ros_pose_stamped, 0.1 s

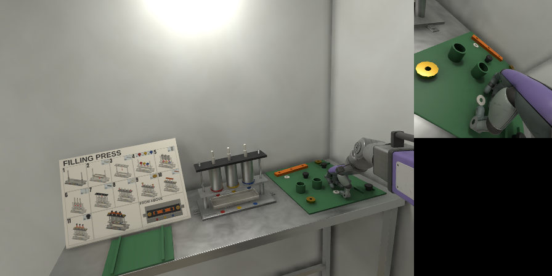R 669 -170 867, 0 0 -100, 100 0 0, 15, tips 17 24 104, 17 71 105, 6 36 87, -9 31 79, -18 33 70. Base. Camera 8 356 1366, 95 -12 -29, -16 -98 -14
pose: {position: {x: 0.6692, y: -0.1699, z: 0.8672}, orientation: {x: 0.706, y: 0.709, z: 0.000, w: 0.001}}
gripper: {position: 0.0150}
thumb: {thumb_x: 0.0174, thumb_y: 0.0238, thumb_z: 0.1037}
index: {index_x: 0.0174, index_y: 0.0714, index_z: 0.1049}
middle: {middle_x: 0.0061, middle_y: 0.0361, middle_z: 0.0869}
ring: {ring_x: -0.0086, ring_y: 0.0313, ring_z: 0.0786}
little: {little_x: -0.0183, little_y: 0.0326, little_z: 0.0704}
base: {forward: 0.0000, left: 0.0000, turn_left: 0.000}

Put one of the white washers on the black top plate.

pose: {position: {x: 0.6694, y: -0.1701, z: 0.8605}, orientation: {x: 0.706, y: 0.709, z: 0.000, w: 0.001}}
gripper: {position: 0.0157}
thumb: {thumb_x: 0.0175, thumb_y: 0.0236, thumb_z: 0.1037}
index: {index_x: 0.0171, index_y: 0.0721, index_z: 0.1051}
middle: {middle_x: 0.0060, middle_y: 0.0360, middle_z: 0.0869}
ring: {ring_x: -0.0094, ring_y: 0.0314, ring_z: 0.0777}
little: {little_x: -0.0180, little_y: 0.0328, little_z: 0.0708}
base: {forward: 0.0000, left: -0.0001, turn_left: 0.000}
